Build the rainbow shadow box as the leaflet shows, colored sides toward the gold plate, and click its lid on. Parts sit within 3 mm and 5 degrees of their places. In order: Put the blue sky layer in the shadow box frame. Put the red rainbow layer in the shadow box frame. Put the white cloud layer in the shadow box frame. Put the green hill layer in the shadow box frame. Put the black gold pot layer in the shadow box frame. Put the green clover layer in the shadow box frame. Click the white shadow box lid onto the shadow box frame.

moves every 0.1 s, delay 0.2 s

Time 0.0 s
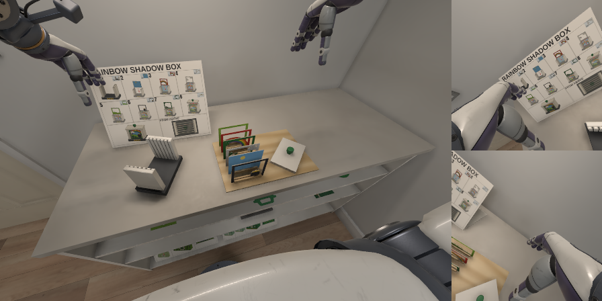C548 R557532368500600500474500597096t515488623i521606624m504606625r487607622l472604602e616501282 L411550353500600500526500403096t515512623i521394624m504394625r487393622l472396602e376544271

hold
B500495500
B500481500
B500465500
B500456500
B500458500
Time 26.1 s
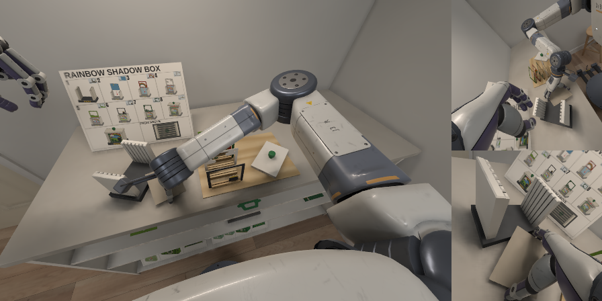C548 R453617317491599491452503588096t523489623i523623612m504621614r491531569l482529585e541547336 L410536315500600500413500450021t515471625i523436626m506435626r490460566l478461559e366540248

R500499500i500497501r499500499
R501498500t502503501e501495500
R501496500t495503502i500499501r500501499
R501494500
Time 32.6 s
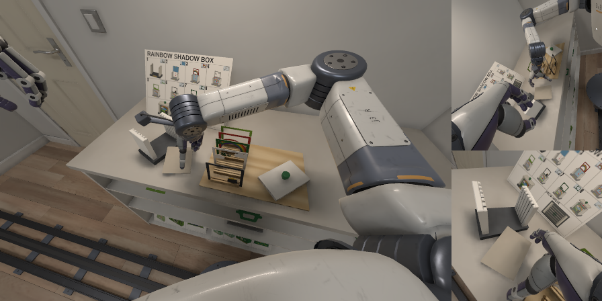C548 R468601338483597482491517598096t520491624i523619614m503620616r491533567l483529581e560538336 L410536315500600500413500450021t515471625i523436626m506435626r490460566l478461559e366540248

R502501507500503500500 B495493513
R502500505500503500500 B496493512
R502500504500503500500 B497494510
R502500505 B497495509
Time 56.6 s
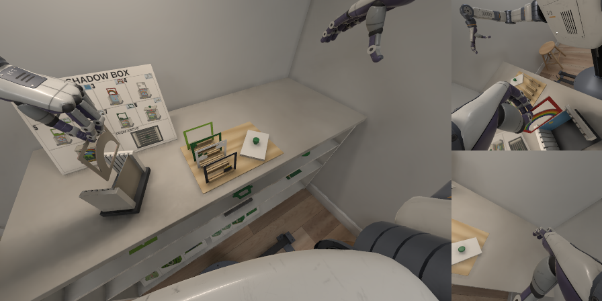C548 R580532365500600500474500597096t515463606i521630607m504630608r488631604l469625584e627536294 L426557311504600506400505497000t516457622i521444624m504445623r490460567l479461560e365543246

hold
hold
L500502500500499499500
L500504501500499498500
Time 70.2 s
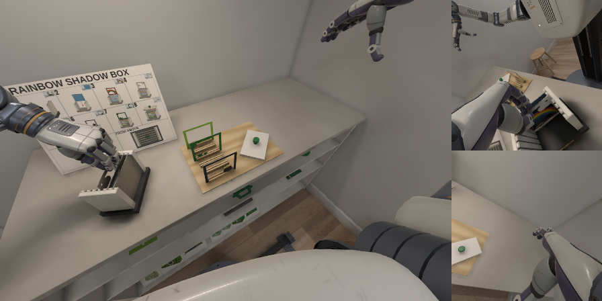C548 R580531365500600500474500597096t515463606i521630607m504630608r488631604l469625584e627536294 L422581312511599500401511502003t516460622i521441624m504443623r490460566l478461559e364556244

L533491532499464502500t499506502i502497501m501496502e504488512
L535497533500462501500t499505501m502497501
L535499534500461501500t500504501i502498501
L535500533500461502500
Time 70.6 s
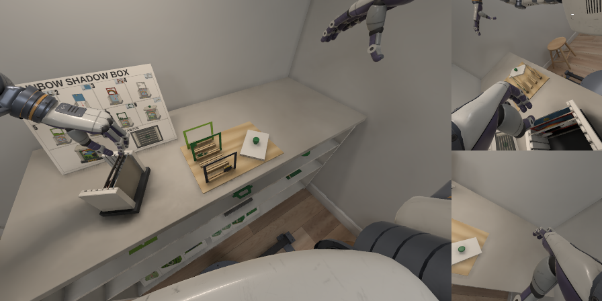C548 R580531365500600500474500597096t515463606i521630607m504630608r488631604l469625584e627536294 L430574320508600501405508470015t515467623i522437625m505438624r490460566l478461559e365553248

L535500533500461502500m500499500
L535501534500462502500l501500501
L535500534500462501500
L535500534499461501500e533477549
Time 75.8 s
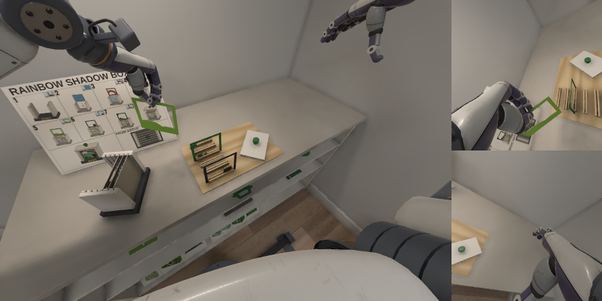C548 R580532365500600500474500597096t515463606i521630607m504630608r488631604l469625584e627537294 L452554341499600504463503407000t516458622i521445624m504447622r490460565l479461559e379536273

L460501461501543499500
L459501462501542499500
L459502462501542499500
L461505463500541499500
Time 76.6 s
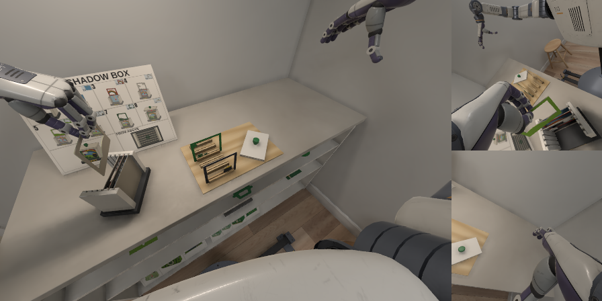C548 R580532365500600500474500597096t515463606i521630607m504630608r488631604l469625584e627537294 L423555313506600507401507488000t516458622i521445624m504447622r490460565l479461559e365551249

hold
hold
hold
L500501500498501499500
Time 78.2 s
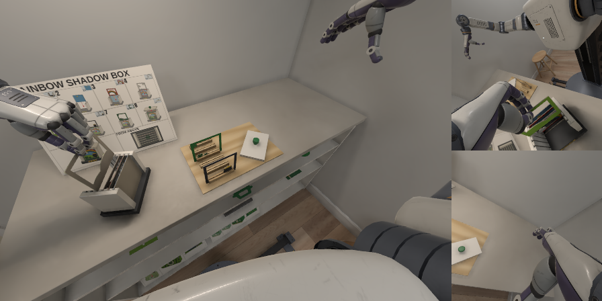C548 R580532365500600500474500597096t515463606i521630607m504630608r488631604l469625584e627537294 L420564309510599501401510503000t516458622i521445624m504447622r490460565l479461559e364555247

hold
hold
hold
L499506502497500500500
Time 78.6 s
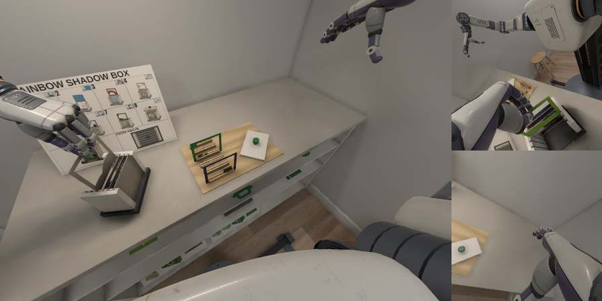C548 R580532365500600500474500597096t515463606i521630607m504630608r488631604l469625584e627537293 L420565310511599497401511502000t516458622i521445624m504447622r490460565l479461559e365555248

L499514505495500499500
L499526505
L499535502498500500500
L500540500e498511491
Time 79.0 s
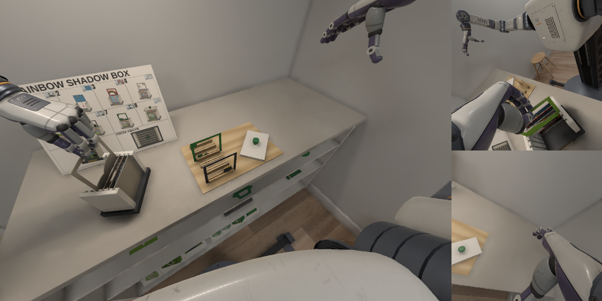C548 R580532365500600500474500597096t515463606i521630607m504630608r488631604l469625584e627537294 L420567311511599494401511502000t516458622i521445624m504447622r490460565l479461559e365556249

L500538499e498508491
L500528500
L500519500
L500509500
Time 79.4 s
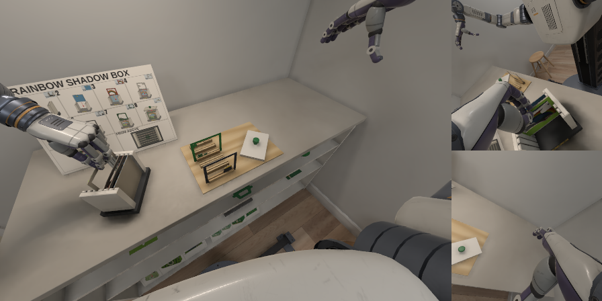C548 R580532365500600500474500597096t515463606i521630607m504630608r488631604l469625584e627537294 L420582311511599492401511502000t516458622i521445624m504447622r490460565l479461559e364561246

hold
hold
hold
L500498500t501495498i500503499m500502499
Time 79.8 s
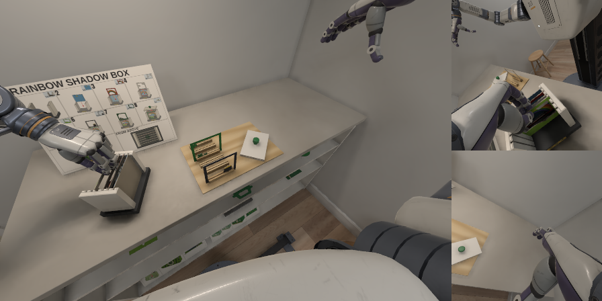C548 R580532365500600500474500597096t515463606i521630607m504630608r488631604l469625584e627537294 L419586311511599493401511502000t516458622i521445624m504447622r490460565l479461559e364561245

L499495500t499500500i500501500m500501500
L499492500t500502500i500498500m500498500
L499489500t500504500i500496500m500496500
L502483500500497500500t500507501i500493500m500493501
L508476502500493500500t500509502i501493501m501491502r500500501
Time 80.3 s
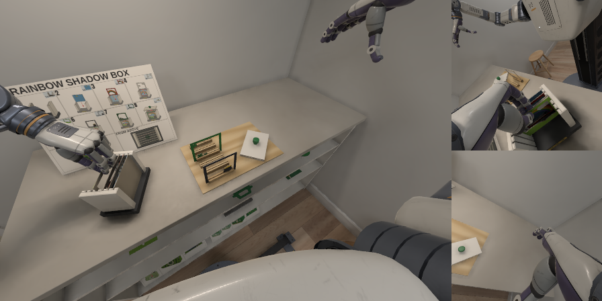C548 R580532365500600500474500597096t515463606i521630607m504630608r488631604l469625584e627537294 L419584311511599493401511502001t516460622i521444625m504445623r490460565l479461559e364561246

L523477504501482501500i502495501m502494502l500500501
L538483506501471502500t499505501i502497500m502496501
L548491508501464502500m501498501
L551497509501462502500i501499500e500487501
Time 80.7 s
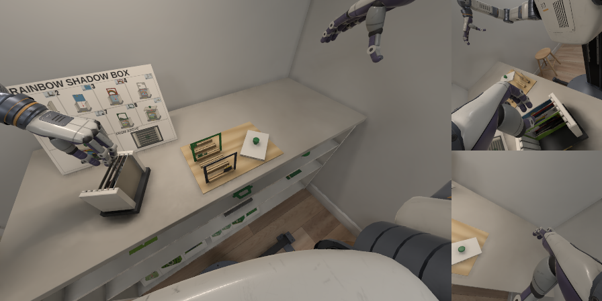C548 R580532365500600500474500597096t515463606i521630607m504630608r488631604l469625584e627537294 L424576312511599495401511487017t516469624i523437625m505437624r490460566l479461559e364559246

L552500509500461502500e503486511
L552500509500461502500t500501500
L552500509500461502500
L552500509500461502500
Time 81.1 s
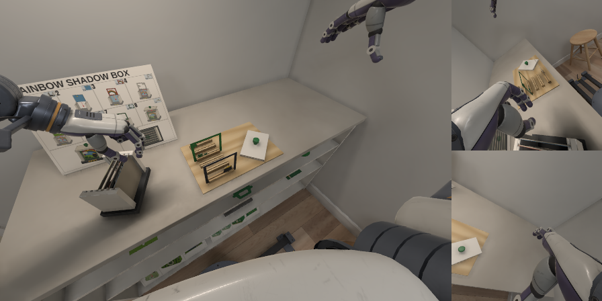C548 R580532365500600500474500597096t515463606i521630607m504630608r488631604l469625584e627536294 L443575316509600500419507442020t515470624i524435625m506435625r490460566l478461560e364554247

L552500509500461502500
L551500510500461502500
L551499510500461502500
L552500510499461502500
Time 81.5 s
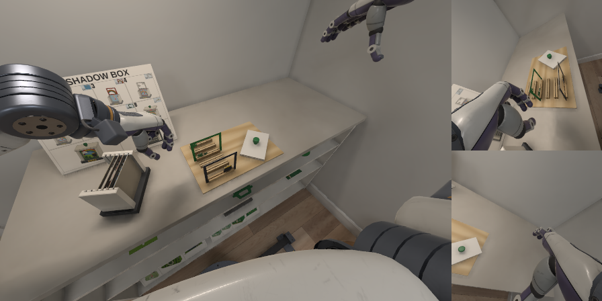C548 R580531365500600500474500597096t515463606i521630607m504630608r488631604l469625584e627536294 L462574319505600502457504410021t515471624i524435625m506435625r490460566l478461560e371547263

L552500510498461502500
L551501509498462502500e583463551
L551506509498462501500e585455536
L547512508498464501500e582452521
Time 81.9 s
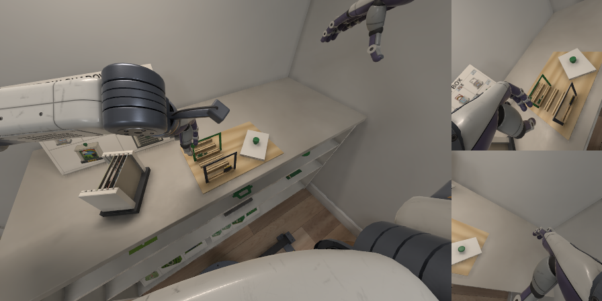C548 R580532365500600500474500597096t515463606i521630607m504630608r488631604l469625584e627536294 L481574323502600502506502400021t515471624i524435625m506435625r490460566l478461560e395537289

L534520506499473501500e563467511
L519523504500484500500e538487506
L507518502500493500500
hold
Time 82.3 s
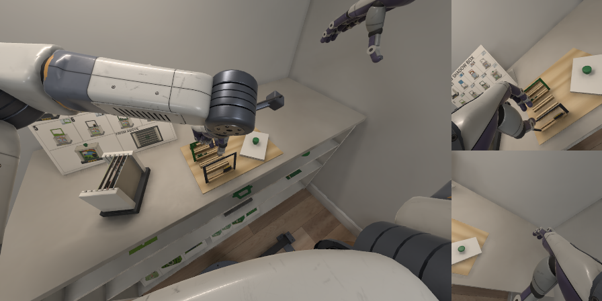C548 R580532365500600500474500597096t515463606i521630607m504630608r488631604l469625584e627537294 L497581325499600500547500412021t515471624i524435625m506435625r490460566l478461560e427521300

hold
hold
hold
L500510500500500499500t500496500i500505500m500504500
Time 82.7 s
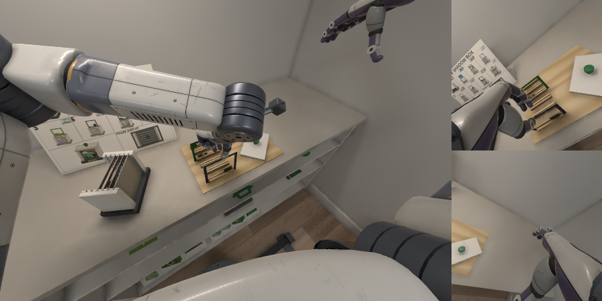C548 R580532365500600500474500597096t515463606i521630607m504630608r488631604l469625584e627537294 L498583326499600500549500413021t515471624i524435625m506435625r490460566l478461560e429521300

L500520500
L500523500i500505500m500504500
L501518500t500497500i500504500m500504500
L500511500t500497500
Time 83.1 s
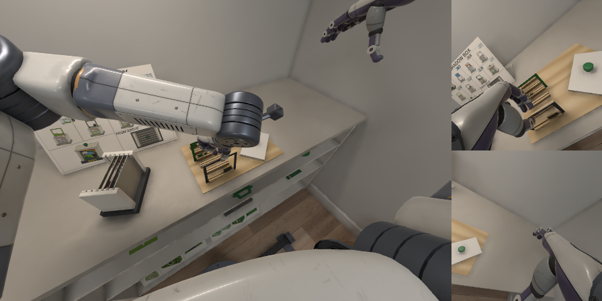C548 R580532365500600500474500597096t515463606i521630607m504630608r488631604l469625584e627537294 L498588325500600500549500413014t515468624i524439625m506439625r490460566l478461560e429523301

L500505499t500499500m500501500
Lt501494499i499504499m500503499r500499498l501500498
Lt500499500i500501500m500501500r500499500l501500500
Lt500496499i499502499m500503499r500500499l500500499
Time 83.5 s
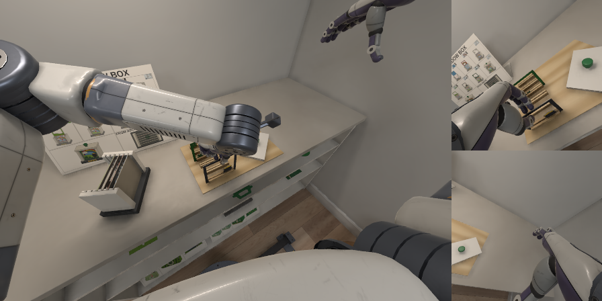C548 R580532365500600500474500597096t515463606i521630607m504630608r488631604l469625584e627537294 L498592325500600500549500413008t515465624i524443625m506442625r490460566l478461560e429526302

Lt501491497i498505498m499505497
Lt501490497
Lt502491497i498505498m499505497
Lt502490496i499505498m500505497
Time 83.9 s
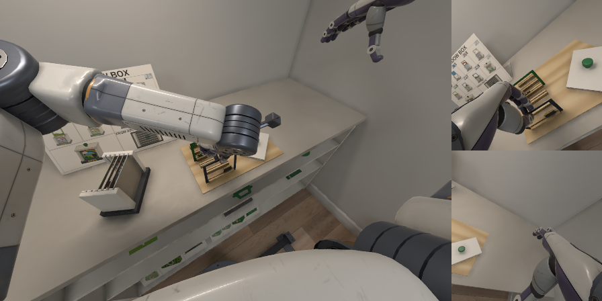C548 R580532365500600500474500597096t515463606i521630607m504630608r488631604l469625584e627537294 L498591325500600500549500413000t516460623i522446624m505445623r490460565l478461559e429526302

Li499505498m500505497
Li499505498
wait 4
L500489500
L500476500
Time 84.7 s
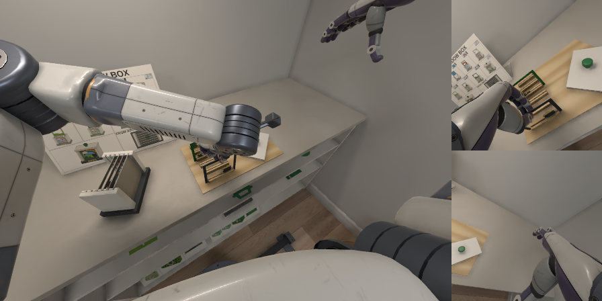C548 R580532365500600500474500597096t515463606i521630607m504630608r488631604l469625584e627537294 L498591325500600500549500413000t516459622i521446624m505446622r490460565l478461559e429526302

L500459500e496476490
L500449500e498460482
L500439500e498455478
L498436499500503500500e495455473
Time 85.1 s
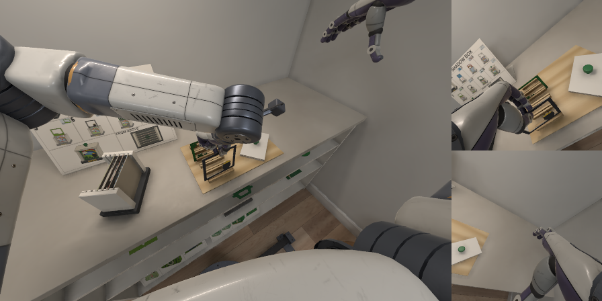C548 R580532365500600500474500597096t515463606i521630607m504630608r488631604l469625584e627537294 L498581325500600500549500413000t516459622i521446624m505447622r490460565l478461559e429522300

L485442497500512500500e476464469
L470454494500522501500e453480468
L456473491500531501500e432503470
L449488490501536501500e421527474
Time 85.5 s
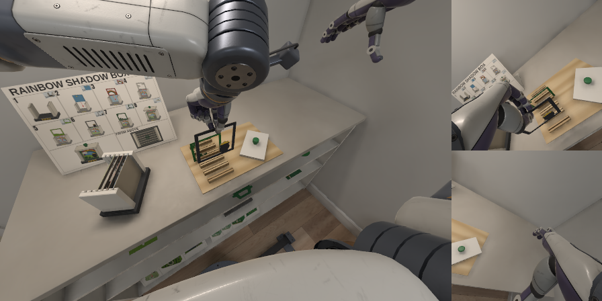C548 R580532365500600500474500597096t515463606i521630607m504630608r488631604l469625584e627537294 L495559325500600500541500409000t516459622i521446624m505447622r490460565l478461559e425505291

L446498490501538501500
L446501490501539501500
L447501490501539501500
L447500489502539500500
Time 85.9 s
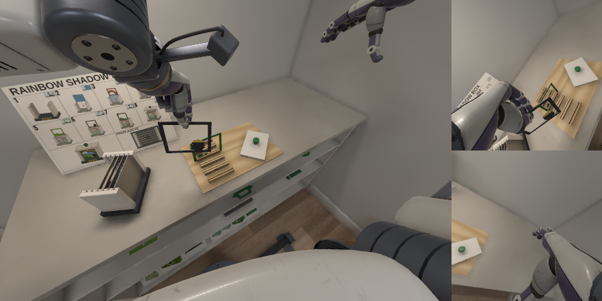C548 R580532365500600500474500597096t515463606i521630607m504630608r488631604l469625584e628537294 L477554321499600502496502400000t516459622i521446624m505447622r490460565l478461559e398512280

L446500489502539500500
L446500489502540500500
L446500490502540500500
L447500490502540500500
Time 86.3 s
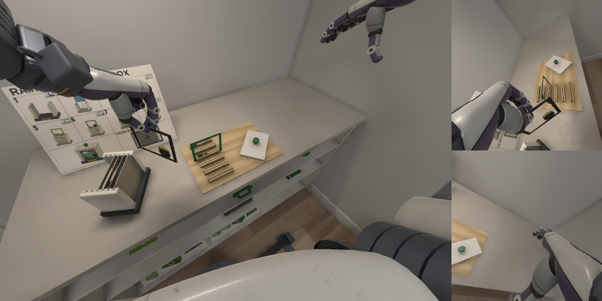C548 R580532365500600500474500597096t515463606i521630607m504630608r488631604l469625584e627537294 L454554317501600505442504419000t516459622i521446624m505447622r490460565l478461559e371534258

L446500490501539499500e487522470
L446501490501539499500
L446502490501539499500
L449504491501538499500
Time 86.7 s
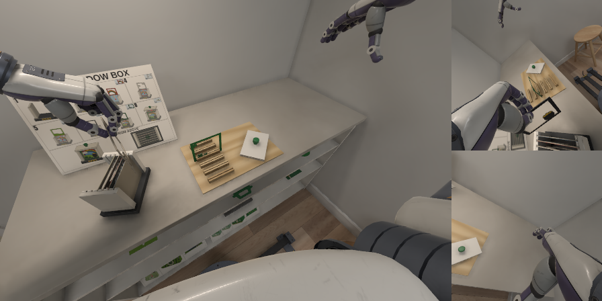C548 R580532365500600500474500597096t515463606i521630607m504630608r488631604l469625584e627537294 L436554314504600506413506451000t516459622i521446624m505447622r490460565l478461559e365542247

L460510493500531500500
L473514495500522500500
L486512497500512501500
hold
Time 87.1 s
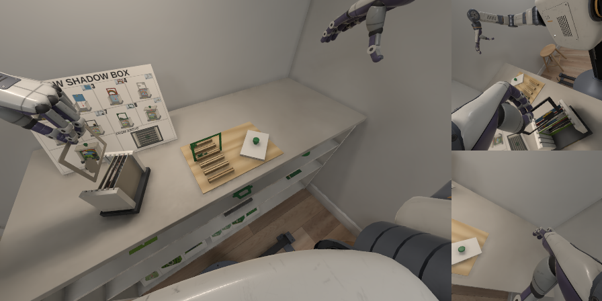C548 R580532365500600500474500597096t515463606i521630607m504630608r488631604l469625584e627537294 L419556310508600505401509494000t516459622i521446624m505447622r490460565l478461559e364548244

hold
hold
L501503501497500501500
L501505502495500502500
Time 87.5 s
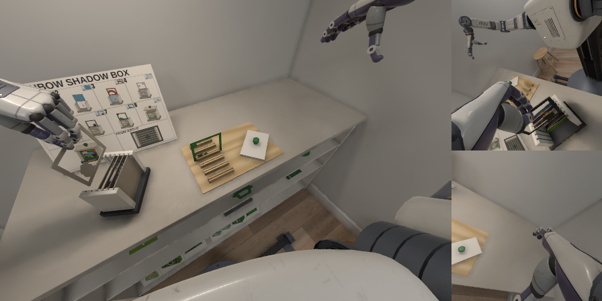C548 R580532365500600500474500597096t515463606i521630607m504630608r488631604l469625584e627537294 L416558310508600505400508501000t516459622i521446624m505447622r490460565l478461559e364549244

L501506502495500501500
L501506501
L500508500
L500509499
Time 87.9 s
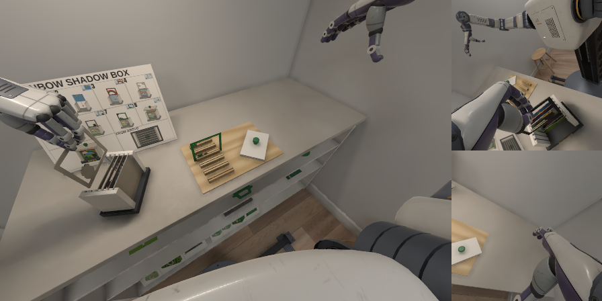C548 R580532365500600500474500597096t515463606i521630607m504630608r488631604l469625584e627536294 L417560310507600500400507500000t516459622i521446624m505447622r490460565l478461559e364549246

L500508498
L500506497
L500506500498500500500
L500507502496500500500
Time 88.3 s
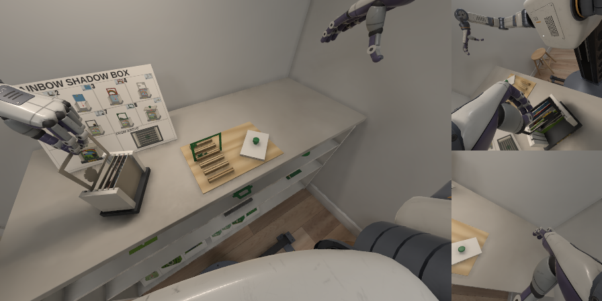C548 R580532365500600500474500597096t515463606i521630607m504630608r488631604l469625584e627537294 L417563310507600500400507500000t516459622i521446624m505447622r490460565l478461559e364550245

L500506503
hold
hold
L500499500
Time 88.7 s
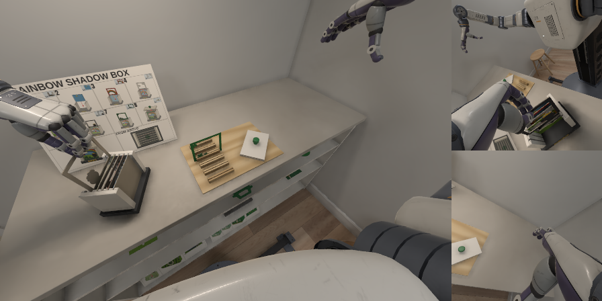C548 R580532365500600500474500597096t515463606i521630607m504630608r488631604l469625584e627536294 L417565310507600496400507500000t516459622i521446624m505447622r490460565l478461559e364551246

hold
L500503502498500500500
L500508505495500499500
L499519506495500499500e502503506
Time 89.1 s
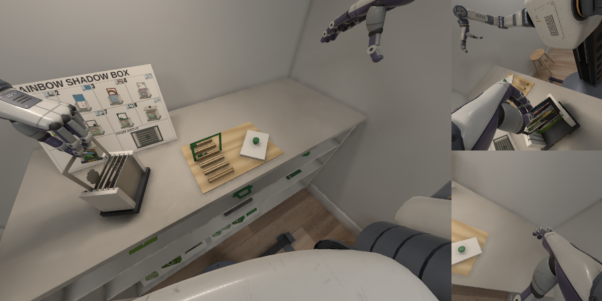C548 R580532365500600500474500597096t515463606i521630607m504630608r488631604l469625584e627537294 L417565310507600496400507500000t516459622i521446624m505447622r490460565l478461559e364551246

L499530504e499505499
L500538501499500500500
L500540499
L500533499
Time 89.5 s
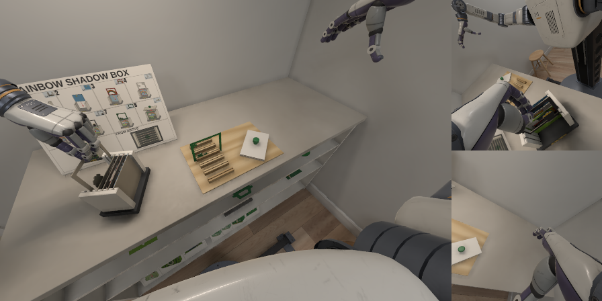C548 R580532365500600500474500597096t515463606i521630607m504630608r488631604l469625584e627537294 L416575312508599491400508500000t516459622i521446624m505447622r490460565l478461559e364553247

L500523500
L501513500
L500506500
hold
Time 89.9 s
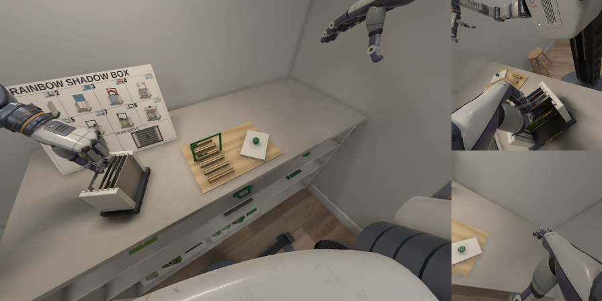C548 R580532365500600500474500597096t515463606i521630607m504630608r488631604l469625584e627537294 L417585311508599491400508500000t516459622i521446624m505447622r490460565l478461559e364556245

hold
hold
L500498500t501495498i500503499m500502499
L500495500t499500500i500501500m500501500
L499492500t500502500i500498500m500498500
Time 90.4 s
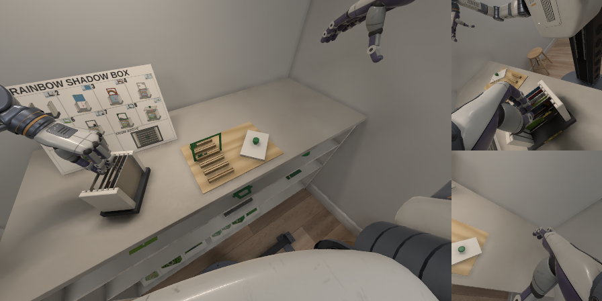C548 R580532365500600500474500597096t515463606i521630607m504630608r488631604l469625584e627537294 L416586311508599491400508500000t516459622i521446624m505447622r490460565l478461559e364557245

L499489500t500504500i500496500m500496500
L503482502500496500500t500507500i500493500m500492501
L511475506500490501500t500508501i501492500m501491502r500500501l500500501
L526477514501478501500t500507502i502494501
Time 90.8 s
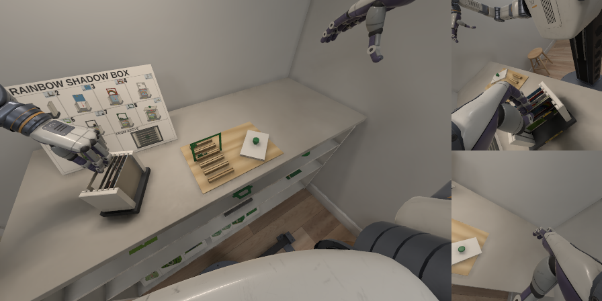C548 R580532365500600500474500597096t515463606i521630607m504630608r488631604l469625584e627537294 L416583311508599491400508500002t516461622i521444624m505445622r490460565l478461559e364556245

L539484521501467502500t500505502m501496502l501500501e500490503
L546494525501460502500e501488503
L548498526501458502500i501500500
L549500526502457502500
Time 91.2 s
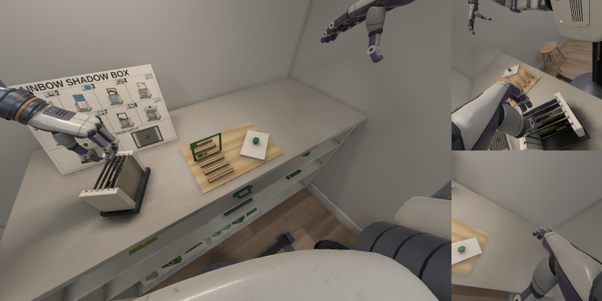C548 R580532365500600500474500597096t515463606i521630607m504630608r488631604l469625584e627537294 L424575316508599493403506475019t515470624i523436625m506436624r490460566l478461559e364553247

L550500526502457502500
L550500526501457502500
L549500526500458502500
L549500527500458503500
